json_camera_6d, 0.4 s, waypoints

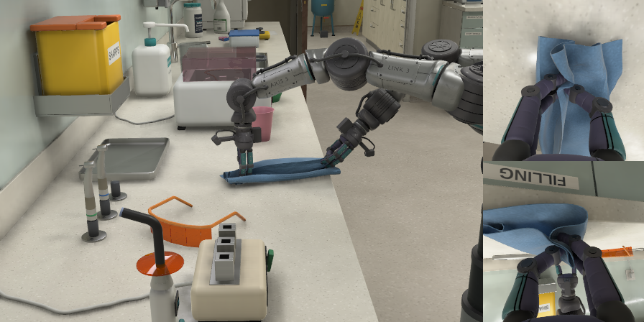R 189 2 1333, -70 71 4, 27 32 -91, 0, tips 0 -1 94, 8 0 98, -8 0 98. L 6 26 1292, 3 94 33, -27 -31 91, 0, tips 0 3 95, 8 0 96, -8 0 96. Camera 474, -2 -94 -33
{"right": {"position": [0.189, 0.002, 1.333], "rotation": [0.663, 0.625, 0.412, 0.268, 0.316, -0.910], "gripper": 0.000, "thumb": [0.000, -0.001, 0.094], "index": [0.008, 0.000, 0.098], "middle": [-0.008, 0.000, 0.098]}, "left": {"position": [0.006, 0.026, 1.292], "rotation": [-0.963, 0.112, -0.246, -0.269, -0.311, 0.911], "gripper": 0.000, "thumb": [0.000, 0.003, 0.095], "index": [0.008, 0.000, 0.096], "middle": [-0.008, 0.000, 0.096]}}

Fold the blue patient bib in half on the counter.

{"right": {"position": [0.191, 0.006, 1.335], "rotation": [0.663, 0.625, 0.412, 0.267, 0.316, -0.910], "gripper": 0.000, "thumb": [0.000, 0.026, 0.068], "index": [0.008, -0.028, 0.074], "middle": [-0.008, -0.027, 0.074]}, "left": {"position": [0.007, 0.032, 1.295], "rotation": [-0.963, 0.111, -0.246, -0.268, -0.313, 0.911], "gripper": 0.000, "thumb": [0.000, -0.024, 0.070], "index": [0.008, 0.024, 0.076], "middle": [-0.008, 0.024, 0.077]}}
